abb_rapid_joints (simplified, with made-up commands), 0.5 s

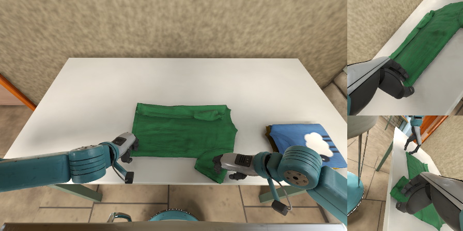R joints -6 49 -22 137 45 -62 -14, 285 -171 829, 0 0 -100, 51 86 0, 26, tips 15 26 124, 21 67 125, 4 68 125. L joints 43 51 -80 135 8 -77 73, 352 148 829, 0 0 -100, -98 21 0, 27, tips 15 -26 124, 21 -68 125, 4 -67 125. Torso joints 316. Base. Head 0 54. Camera 138 0 1361, 58 0 -81, 0 -100 0
T_ROB_R: MoveAbsJ [-6.1,49.1,-22.4,137.2,45.4,-61.8,-14.3], v10, fine, tool0;
T_ROB_R: g_MoveTo 26.3;
T_ROB_R: Set_thumb [15.4,26.1,124.3];
T_ROB_R: Set_index [20.9,67.2,125.2];
T_ROB_R: Set_middle [4.3,67.5,125.1];
T_ROB_L: MoveAbsJ [42.7,51.2,-80.3,135.0,7.8,-76.7,73.2], v10, fine, tool0;
T_ROB_L: g_MoveTo 26.5;
T_ROB_L: Set_thumb [15.5,-26.1,124.2];
T_ROB_L: Set_index [20.8,-67.8,125.5];
T_ROB_L: Set_middle [3.9,-67.4,125.2];
Set_torso [316.0];
Set_base [0.0,0.0,0.0];
Set_head [0.1,54.5];

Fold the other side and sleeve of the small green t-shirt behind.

T_ROB_R: MoveAbsJ [-6.4,48.6,-23.1,136.1,44.8,-60.9,-15.0], v20, fine, tool0;
T_ROB_R: g_MoveTo 26.2;
T_ROB_R: Set_thumb [15.5,25.6,124.1];
T_ROB_R: Set_index [21.0,67.1,125.2];
T_ROB_R: Set_middle [4.4,68.0,125.2];
T_ROB_L: MoveAbsJ [42.0,51.0,-80.6,133.8,6.9,-75.6,73.3], v20, fine, tool0;
T_ROB_L: g_MoveTo 26.6;
T_ROB_L: Set_thumb [15.3,-25.3,124.8];
T_ROB_L: Set_index [20.5,-68.1,125.7];
Set_base [-0.1,0.1,0.0];
